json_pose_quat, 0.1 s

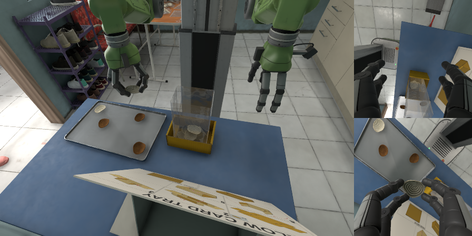R 409 -174 210, 1 -1 -100, -64 77 -2, 37, tips 18 -26 146, 18 27 146, -18 26 146, -18 -16 146. L 356 227 216, 0 0 -100, 99 15 0, 120, tips 19 68 146, 18 -68 147, -18 -68 147, -18 68 146. Base. Camera 814 107 555, -65 -21 -73, -26 97 -5
{"right": {"position": [0.409, -0.174, 0.210], "rotation": [0.000, -0.339, 0.941, -0.008], "gripper": 0.037, "thumb": [0.018, -0.026, 0.146], "index": [0.018, 0.027, 0.146], "middle": [-0.018, 0.026, 0.146], "ring": [-0.018, -0.016, 0.146]}, "left": {"position": [0.356, 0.227, 0.216], "rotation": [0.001, 0.651, 0.759, 0.001], "gripper": 0.120, "thumb": [0.019, 0.068, 0.146], "index": [0.018, -0.068, 0.147], "middle": [-0.018, -0.068, 0.147], "ring": [-0.018, 0.068, 0.146]}, "base": [0.000, 0.000, 0.000]}

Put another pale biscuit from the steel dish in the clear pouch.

{"right": {"position": [0.407, -0.115, 0.236], "rotation": [-0.003, -0.237, 0.972, -0.001], "gripper": 0.033, "thumb": [0.018, -0.025, 0.146], "index": [0.018, 0.024, 0.146], "middle": [-0.018, 0.025, 0.146], "ring": [-0.018, -0.014, 0.146]}, "left": {"position": [0.356, 0.226, 0.217], "rotation": [0.002, 0.651, 0.759, 0.001], "index": [0.018, -0.067, 0.147], "middle": [-0.018, -0.068, 0.146]}}
